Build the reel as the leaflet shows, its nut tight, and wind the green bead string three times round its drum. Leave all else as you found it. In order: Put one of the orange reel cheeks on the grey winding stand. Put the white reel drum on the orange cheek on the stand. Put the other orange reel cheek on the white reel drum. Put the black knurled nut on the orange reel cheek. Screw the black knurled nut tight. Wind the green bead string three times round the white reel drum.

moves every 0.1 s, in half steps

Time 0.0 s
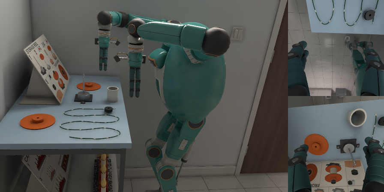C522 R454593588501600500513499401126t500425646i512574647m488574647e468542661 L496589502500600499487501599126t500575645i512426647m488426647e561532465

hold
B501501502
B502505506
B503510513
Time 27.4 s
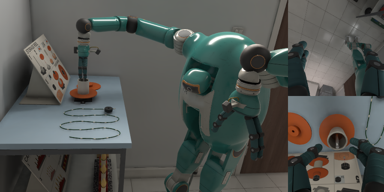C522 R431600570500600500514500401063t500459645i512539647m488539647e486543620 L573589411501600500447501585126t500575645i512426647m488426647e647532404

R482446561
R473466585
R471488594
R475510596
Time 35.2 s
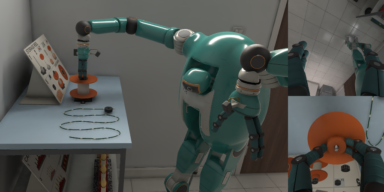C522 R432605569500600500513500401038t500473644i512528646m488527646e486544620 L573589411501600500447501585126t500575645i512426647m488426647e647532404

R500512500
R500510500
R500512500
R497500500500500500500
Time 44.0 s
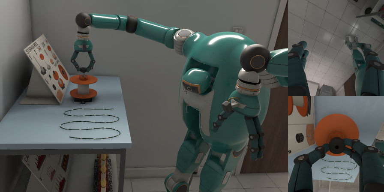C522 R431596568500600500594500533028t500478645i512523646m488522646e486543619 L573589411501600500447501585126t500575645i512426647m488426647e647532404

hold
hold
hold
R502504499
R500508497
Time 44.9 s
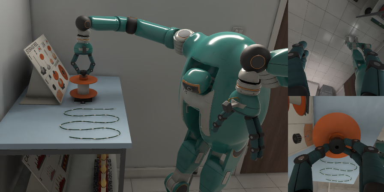C522 R432599568500600500594500534028t500478645i512523646m488522646e485544619 L573589411501600500447501585126t500575645i512426647m488426647e647532404

R500510500
R500510500
R499512498
R499514498
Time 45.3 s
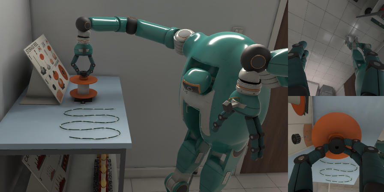C522 R432600568500600500594500533028t500478645i512523646m488522646e485544619 L573589411501600500447501585126t500575645i512426647m488426647e647532404

R500500500
R500498500
hold
hold
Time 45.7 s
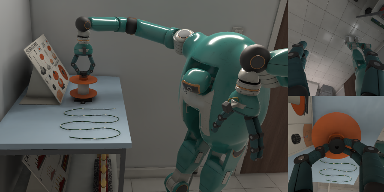C522 R432600568500600500594500534028t500478645i512523646m488522646e485544619 L573589411501600500447501585126t500575645i512426647m488426647e647532404

hold
hold
R499498498498544501500
R499498498498588501500t500524490m500481493
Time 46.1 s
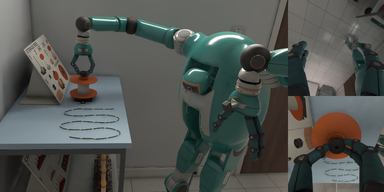C522 R432600568500600500599500512028t500478645i512523646m488522646e486544620 L573589411501600500447501585126t500575645i512426647m488426647e647532404

R499498498500604500500
R500498497500604500500
R500498497500606500500
R500498497498606501500e501492502
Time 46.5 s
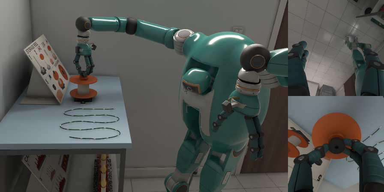C522 R431600568500600500579500439028t500477645i512523646m488521646e485544620 L573589411501600499447501585126t500575645i512426647m488426647e647532404

R500498497498606501500t500524490i500479492m500483494
R502498496498606501500
R500498494500606500500
R500498494499606498500t500524490i500480493
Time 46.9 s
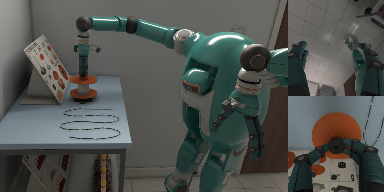C522 R432600569500600500513500401028t500477645i512522646m488521646e486544620 L573589411501600499447501585126t500575645i512426647m488426647e647532404

R500498494497606500500
R500498494498606501500i500481493e500492497
R499498493500606500500
R499498493497606500500
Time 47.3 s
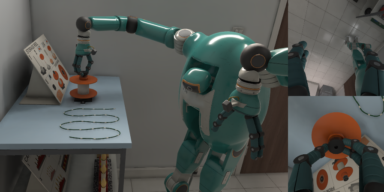C522 R432600569500600500438500421028t500476645i512522646m488520646e486543620 L573589411500600499447501585126t500575645i512426647m488426647e647532404

R499498493498606501500
R499498493498604501500
R496498493498604501500
R496498493497606500500e497494497
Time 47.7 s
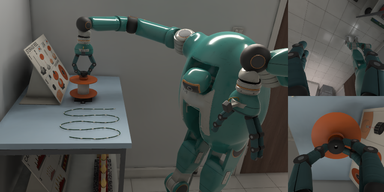C522 R432600569500600501401500487028t500476645i512522646m488520646e486543620 L573589411501600499447501585126t500575645i512426647m488426647e647532404

R496498493498606501500e497494497
R496498493498606501500e499496498
R495498494498606501500e500496497
R495498494498606501500e500496497
